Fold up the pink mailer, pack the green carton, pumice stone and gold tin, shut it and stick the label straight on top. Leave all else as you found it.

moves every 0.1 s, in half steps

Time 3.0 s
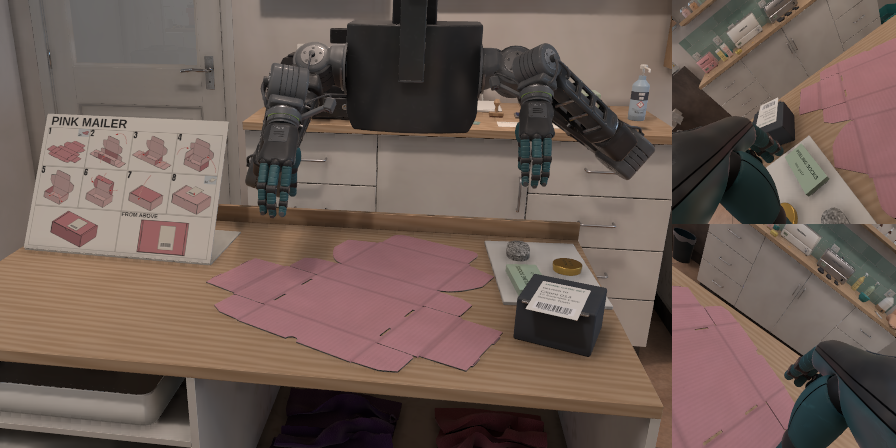C520 R480602540501600501485501401096t515488623i521606624m504606625r487607622e463613629 L595596567500600500516500599096t515512623i521394624m504394625r487393622e667599623

hold
R512514486500504500500
R534536464500510500500e508496493
R552554449500514500500e507490488
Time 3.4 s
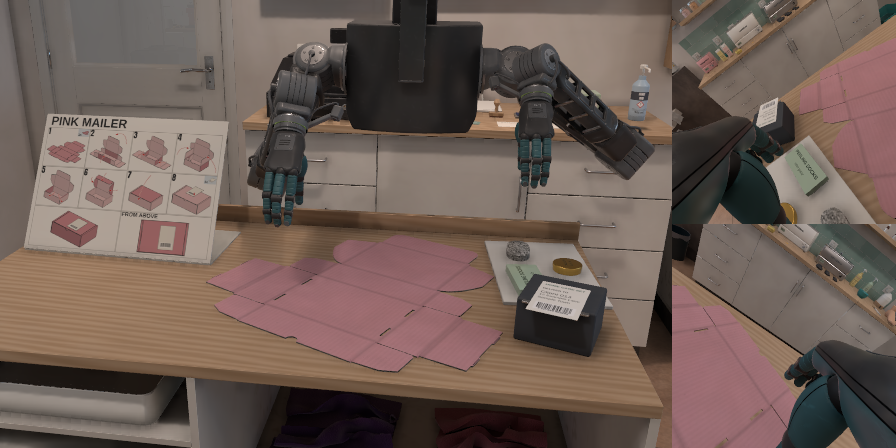C520 R484607536501600501481501402096t515488623i521606624m504606625r487607622e464613628 L595596568500600500516500599096t515512623i521394624m504394625r487393622e667599623

R555558444497516501500e503482483
R555560444497516501500e503478479
R553558443497516501500e509474475
R553560443498516499500e517472470
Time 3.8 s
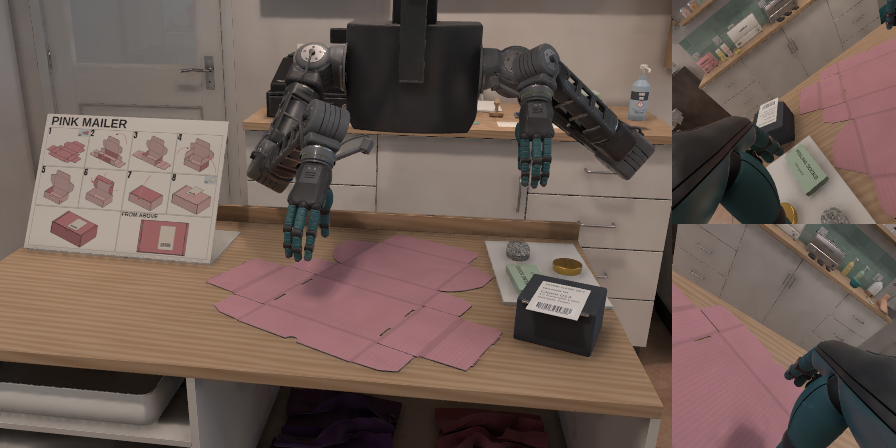C520 R494617526500600500472500404096t515488623i521606624m504606625r487607622e465608624 L595596568500600500516500599096t515512623i521394624m504394625r487393622e667599623

R555558444498516499500e535476471
R547566451497514501500e545488477
R539574460497512501500e546498487
R526570475
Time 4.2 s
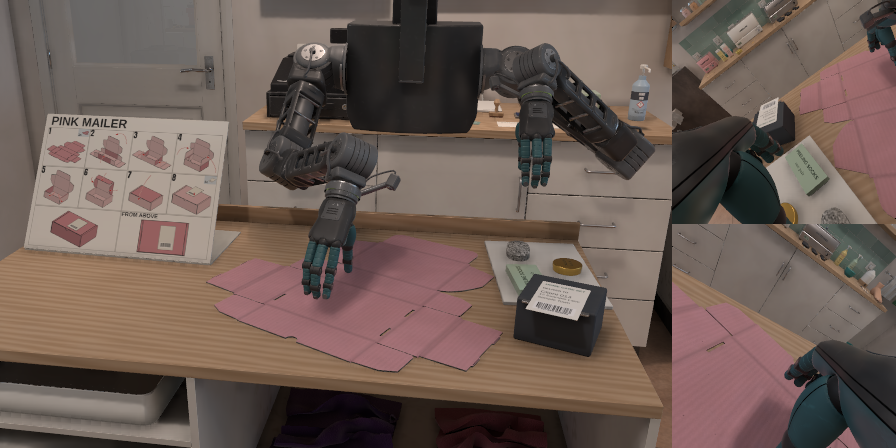C520 R504632515499600499461499408096t515488623i521606624m504606625r487607622e473605619 L595596567500600500516500599096t515512623i521394624m504394625r487393622e667599623

R511552488
R502530497
R500514500
hold
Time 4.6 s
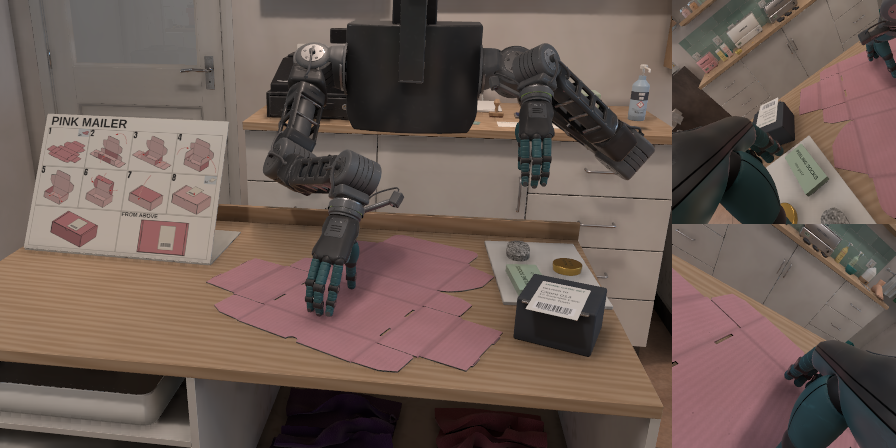C520 R505638514499600499461499408096t515488623i521606624m504606625r487607622e476606619 L595596567500600500516500599096t515512623i521394624m504394625r487393622e667599623

hold
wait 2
R497504501500492500500
R496508502500482500500
R494510506500472500500
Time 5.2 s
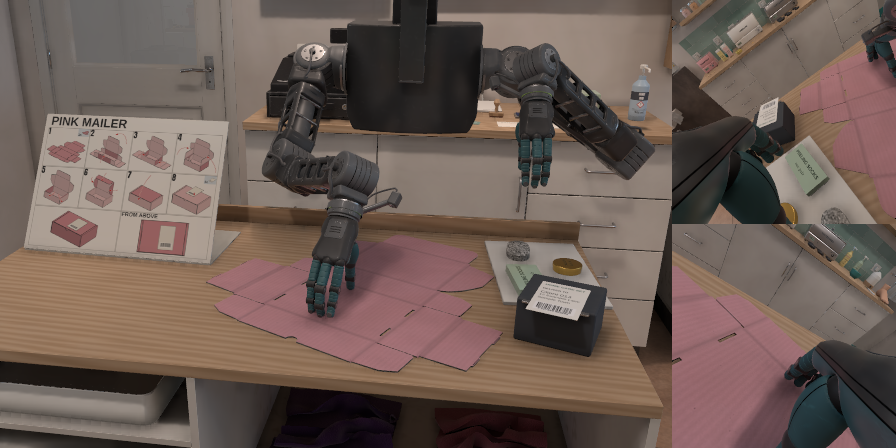C520 R505639514499600499467498406096t515488623i521606624m504606625r487607622e474607620 L595596567500600500516500599096t515512623i521394624m504394625r487393622e667599623

R493510508500466500500
R494510506500464500500
R494512506501464498500
R495514509501464498500
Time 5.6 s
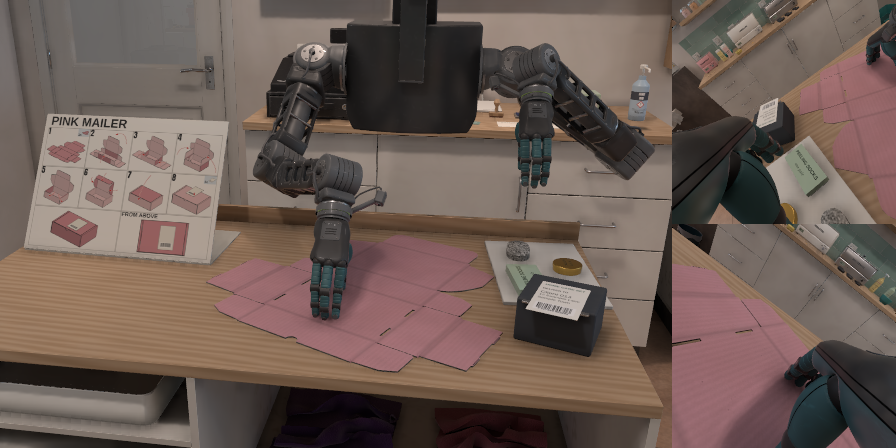C520 R503640515500600498490498401096t516487623i521606624m503607625r487607622e469609623 L595596567499600500516500599096t515512623i521394624m504394625r487393622e667599623

R494514510503466499500
R494514510502470501500
R495512509502476501500t496501500m502498501
R498512508503486499500t495501500m502497501
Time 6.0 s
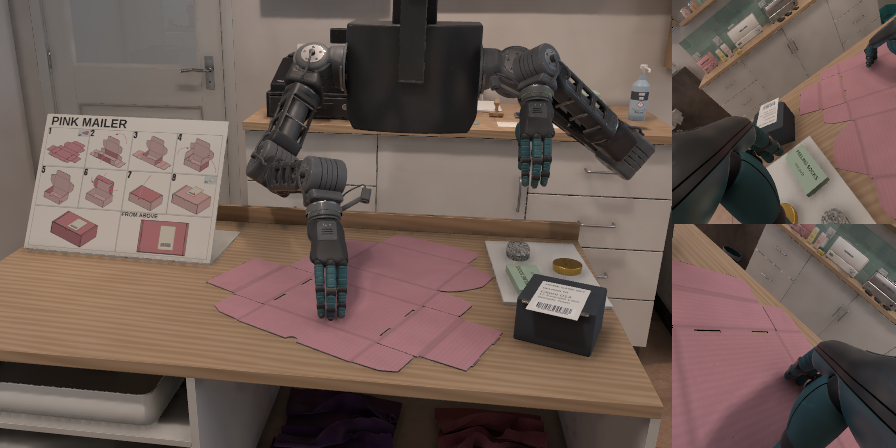C520 R503640516500600498510498401096t519488623i521606624m503608625r487607622e465609624 L595596567499600500516500599096t515512623i521394624m504394625r487393622e667599623

R495512504503494499500m502497501
Rt494501500m502496501
hold
Rm501495501
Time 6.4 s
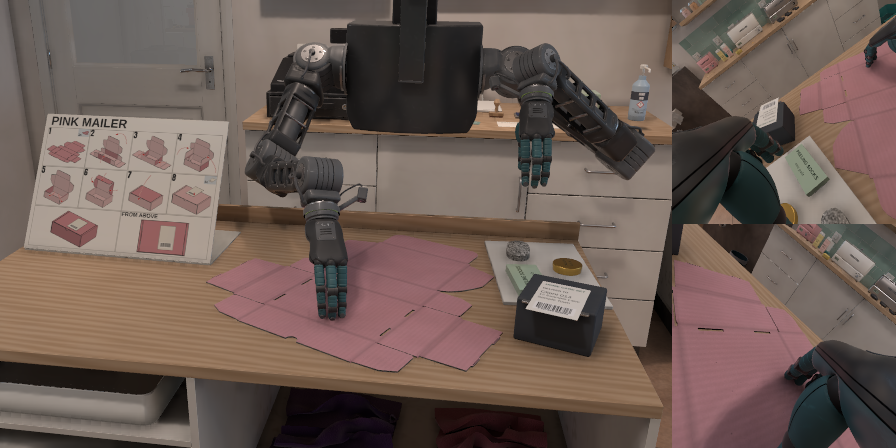C520 R502640516501600497513497401096t515487623i521606624m504608625r487607622e465608624 L595596567500600500516500599096t515512623i521394624m504394625r487393622e667599623

R499514506
R499518506t497503501m501495502
hold
R499520506m501494502
R498522508503494502500
R496522507504488500500
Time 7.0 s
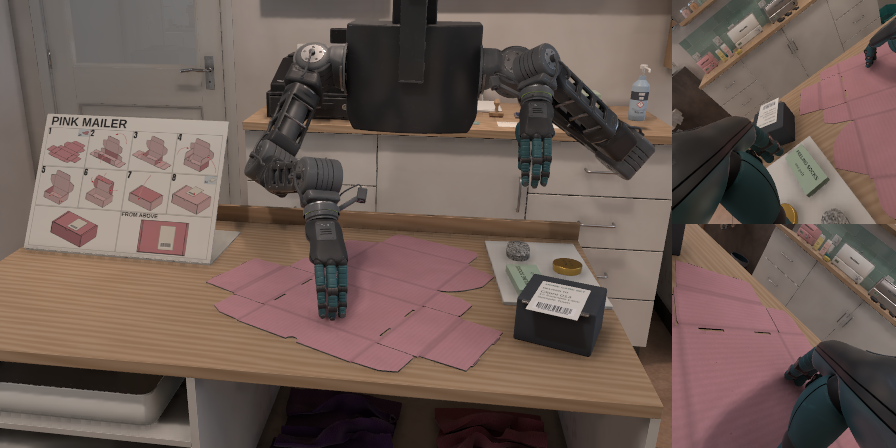C520 R502640516500600496515496401096t516486622i521606624m503607625r487607622e464609625 L595596567499600500516500599096t515512623i521394624m504394625r487393622e667599623

R493522508504480500500t497504501
R492524509504474500500t496505501
R494524510504470500500
R491522511503470502500t494505501
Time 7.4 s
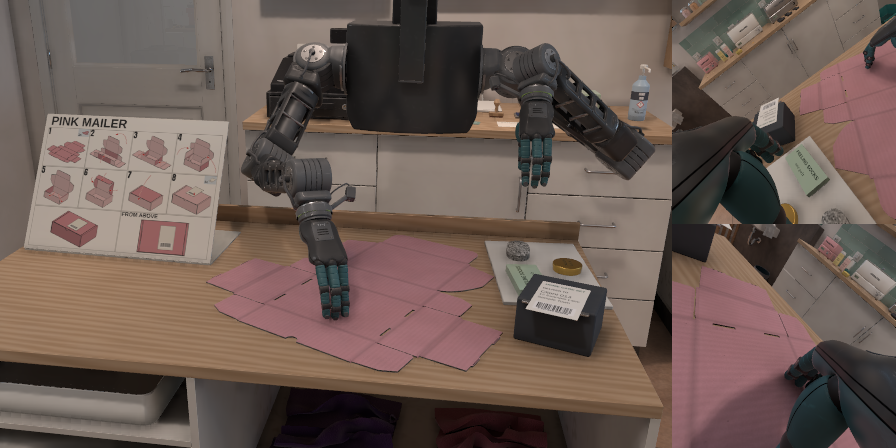C520 R501640516501600497531497405096t518487623i521606624m503607625r487607622e462608625 L595596567500600500516500599096t515512623i521394624m504394625r487393622e667599623

R490524510503468502500t493505501m503495501
R491524511503468502500t492504501
R491524511504468500500t491504501
R491524511504468500500
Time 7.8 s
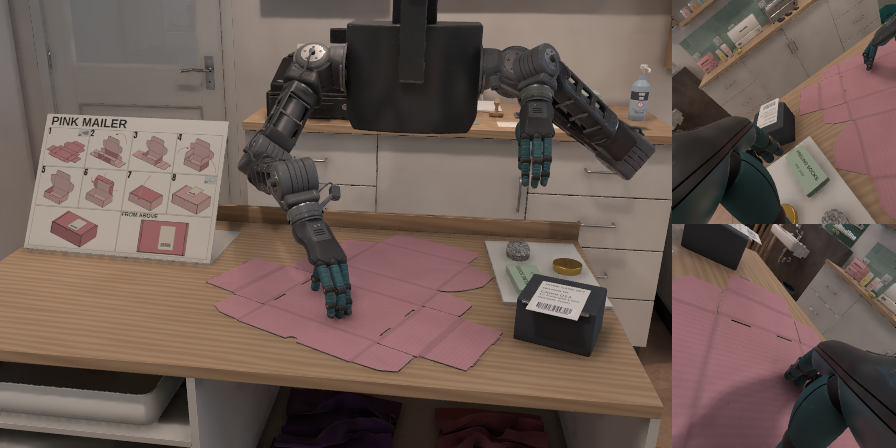C520 R500640517501600497549497413096t515489623i521606624m503607625r487607622e461606624 L595596567499600500516501599096t515512623i521394624m504394625r487393622e667599623

R491522511504470500500
R494522510503474502500m503494501
R494524510503482502500t494502500
hold
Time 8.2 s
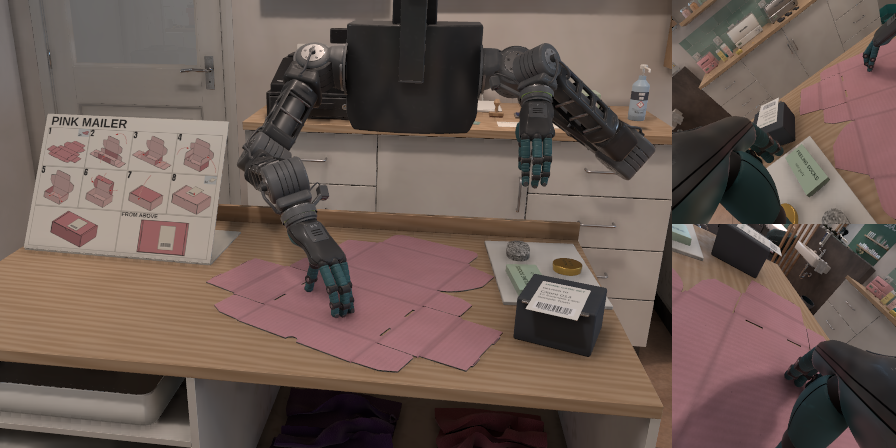C520 R499640517501600497561497421096t516489623i521606624m504606625r487607622e461604623 L595596567500600500516500599096t515512623i521394624m504394625r487393622e667599623

Rm503495502
hold
Rt493501500
Lt501500500i500499500
Rt493500499 Lt520488503i501493497m500496500r500499500
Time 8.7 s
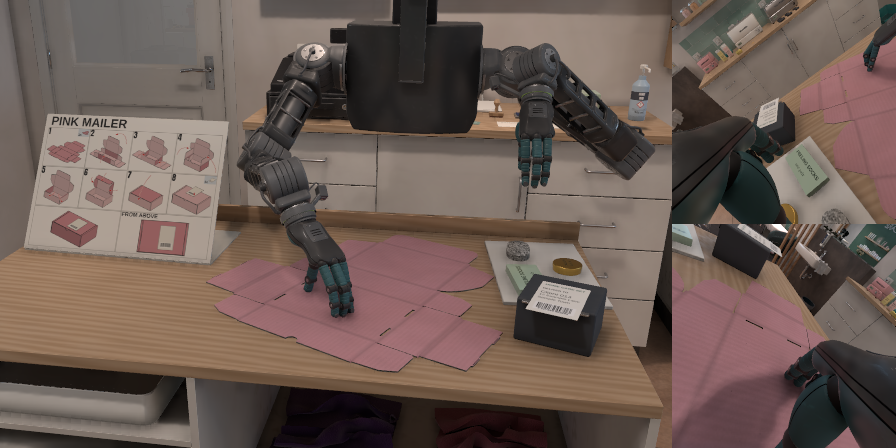C520 R499640517501600497561497421096t515489623i521606624m504606625r487607622e461604623 L595596567500600500516500599096t515512623i521394624m504394625r487393622e667599623

Lt550458495i502483492m500486497r499491497
Lt557429477i504469479m500466488r498484494
Rm502495501 Lt531414458i504471478m500467485r496471483
Lt492425457m500474483
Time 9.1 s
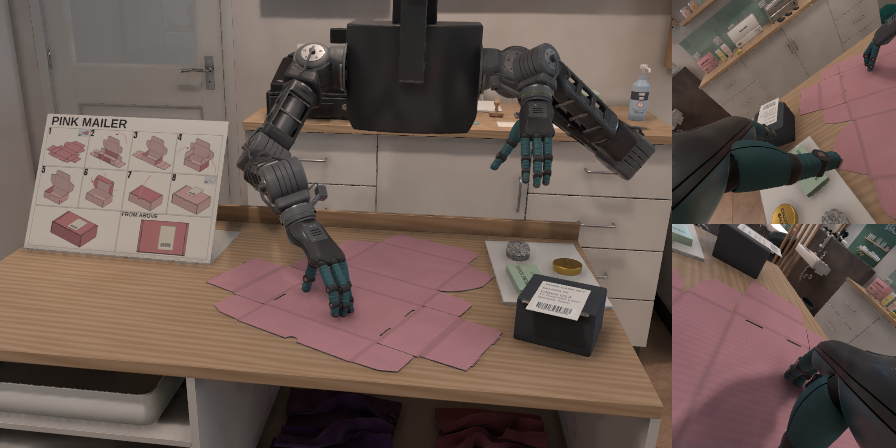C520 R499640517502600497561497421096t512488623i521606624m505606625r487607622e460604623 L595596567500600500516500599063t579442602i525368609m504361615r485374614e667599623

Lt479455472i502491491m500486488r498486489
Rt497501500m501496501 Lt484481488r499495495
Rt498501500 Lt493497500i502500500m501508507r499500500
Rt499501500 Lt494508511i502511509m501553524r501527516
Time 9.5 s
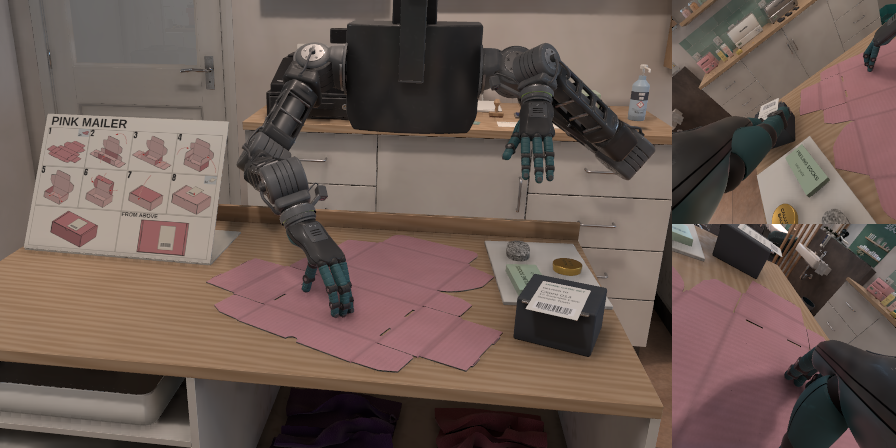C520 R499640517501600497561497421096t512488623i521606624m505606625r487607622e460604623 L595596567499600500516501599027t559398575i527361603m504350606r483360603e667599623

Rt500502500 Lt489515517i502522515m501599501r505580511
Lt480520515i502520512m501594451r507597469
Rt500503501 Lt480515508i501515507m500552442r505564441
Rt501503501 Lt486506501i501506502r502521453
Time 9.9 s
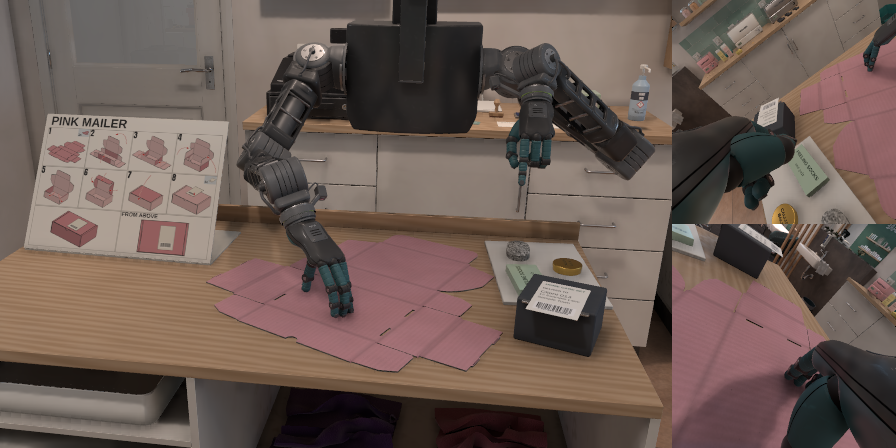C520 R499640517501600497561497421096t513488622i521606624m505607625r487607622e460604623 L595596567499600500516500599000t538417594i529389622m505460577r490462581e667599623

Rt501504501 Lt495503500i500501499
Rt502504501m500495502 Lt498502501i500498498m500499494r500500494
Lt500501500i500497498r500499495
Rt502504501 Lt500501501i501497498
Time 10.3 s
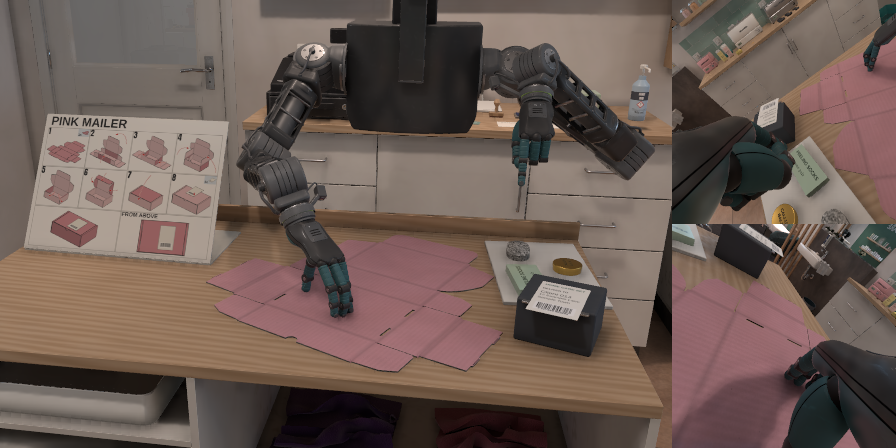C520 R499640517501600497562497421096t513489623i521606624m505607625r487607622e460604622 L595596567499600500516500599000t532421595i528394624m505460565r490463561e667599623

Rt503503500m500494501 L501504503500504500500t500501500i501497498
R502522508 L498514499500518500500i501496497e525478517
R502518508 L498524496501532498500e536472525
R502516508t503503501 L499528493501538498500i500496497e530480528
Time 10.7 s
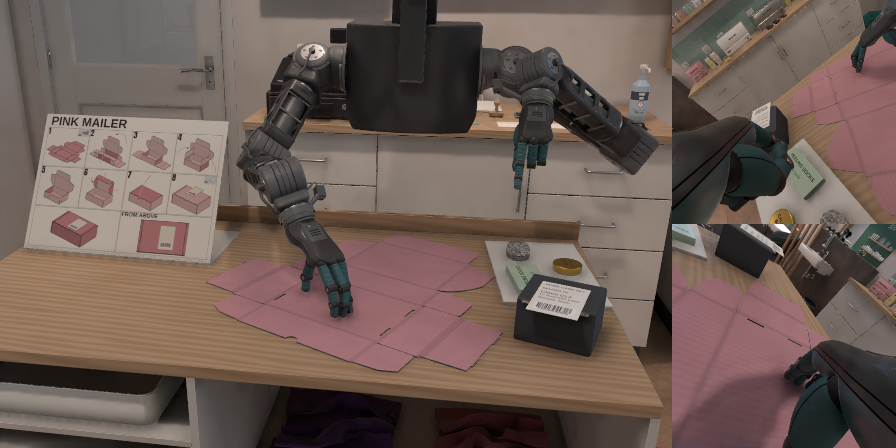C520 R499640517501600498562497421096t514489622i521606624m505608625r487607622e461603622 L594597567500600499523501597000t532422595i528394624m505460564r490463559e671596626

R502514508m499493502 L497530494503540499500i500496497
R501512507t504503501 L497530494503540499500
R501510507 L497530494503540499500
Rm500493501 L497528494500540500500
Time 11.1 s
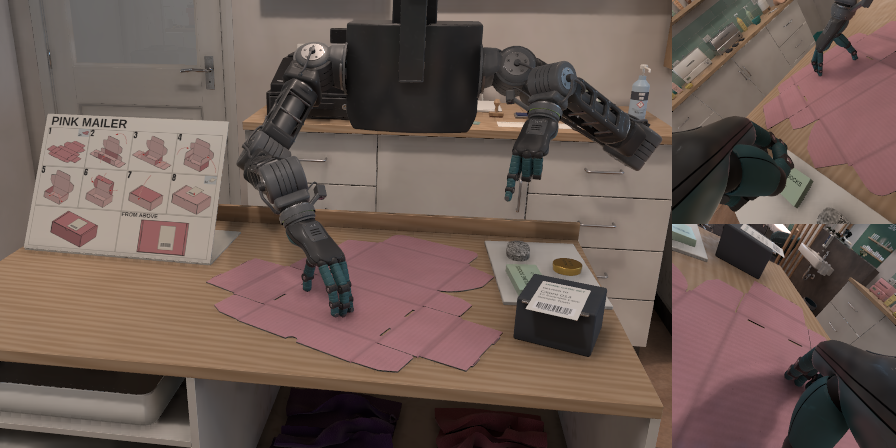C520 R499640517501600498562497422096t515490622i521606624m504607625r487607622e460603622 L594603565501600501549499587000t532422595i528394624m505460564r490463559e674596630

L497528494500540500500
Rm501493501 L497530494501540498500
L496530491503540499500
L495530493503540499500
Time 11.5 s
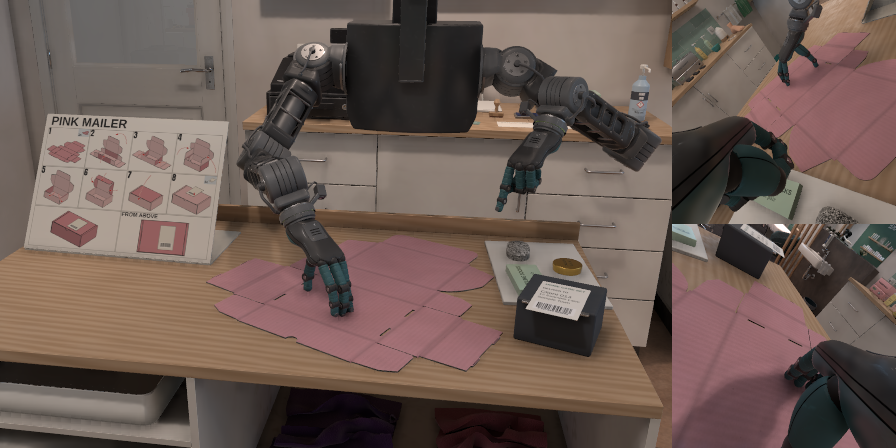C520 R499640517501600498562498421096t516491623i521606624m504606625r487607622e460603622 L593610563502600501574498567000t532422595i528394624m505460564r490463559e674597631

L497530494500540500500
L497530494500540500500
L497530494501540498500
L495528493501540498500
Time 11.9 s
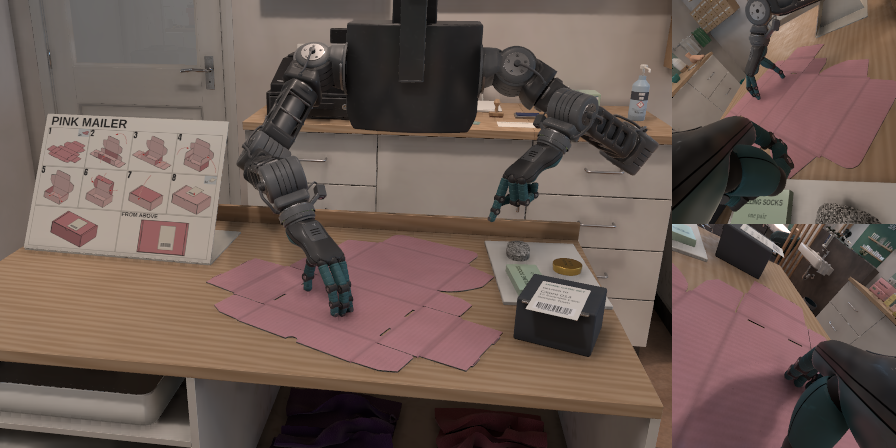C520 R499640517501600498562498421096t516491623i521606624m504606625r487607622e460603622 L592615561503600501588497547000t532422595i528394624m505460564r490463559e672598629

L497530494501540498500
L497530494503540499500
Rt501501500 L497532494503540499500
Rm501495500 L497536494501540498500
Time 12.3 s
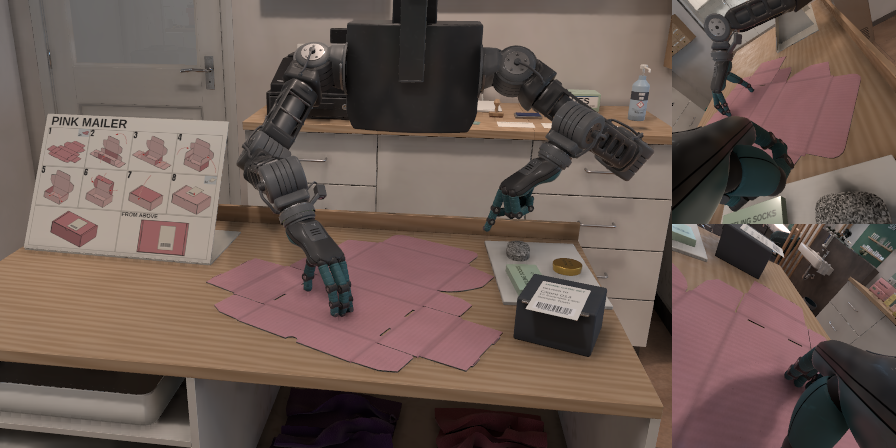C520 R499640517501600498562498421096t516491623i521606624m504606625r487607622e460603622 L591622559504600500598496517000t532422595i528394624m505460564r490463559e668601625

L497542494501538498500
Rt500501501 L497560494501534498500
Rm500497501 L498570496501526498500
L500564500500514500500
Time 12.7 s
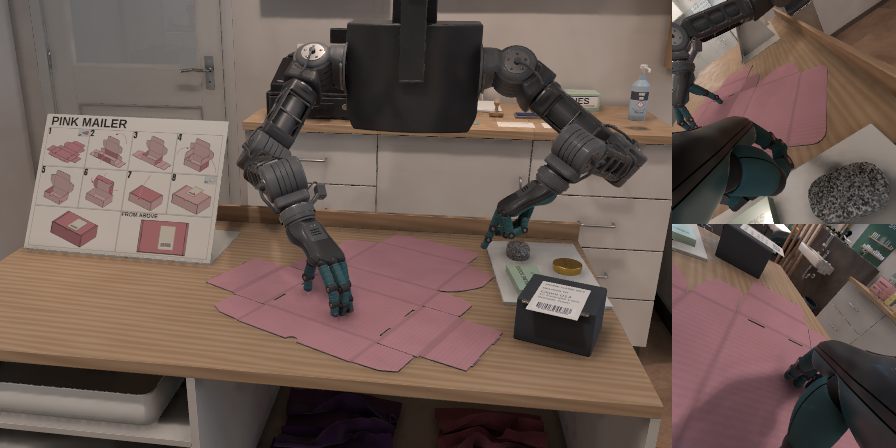C520 R499640517501600498562498421096t516491623i521606624m504604625r487607622e460603622 L591631558505600500600495495000t532422595i528394624m505460564r490463559e663604623

Rt500501500m500498501 L499542502
Rm500498501
Rt500501500m500499501 L502506501
hold
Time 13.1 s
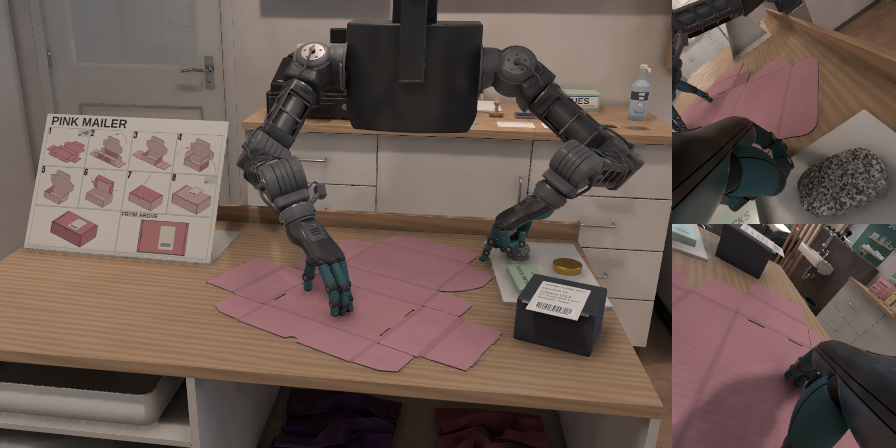C520 R499640517501600498562498421096t516491623i521606624m504604625r487607622e460603622 L590638558505600499600495492000t532422595i528394624m505460564r490463559e663605624

hold
Rm500500501
hold
hold
Rm500501500
hold
hold
Rm500502500
hold
hold
Rm500502500
Rm500503500
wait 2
Rm500503499 L499504502
L500506500
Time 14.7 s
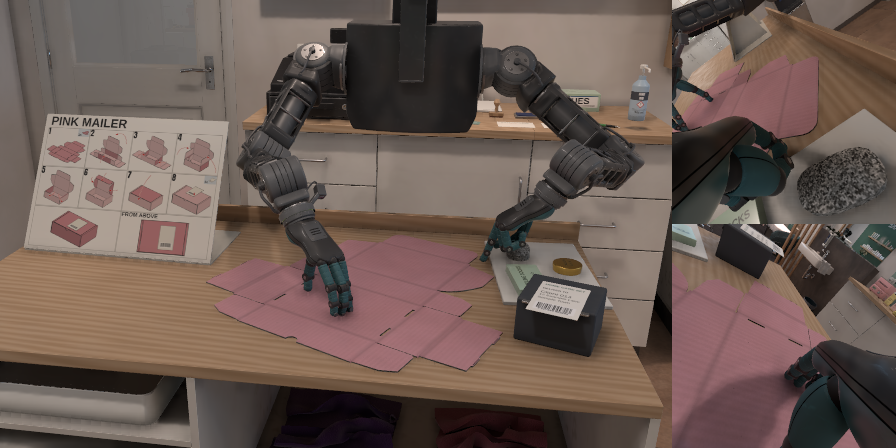C520 R499640518501600498562498421096t516492623i521606624m504606625r487607622e460603623 L590638558505600499600495492000t532422595i528394624m505460564r490463559e663605624

L502508501
L501506503
L501506503
L499506502
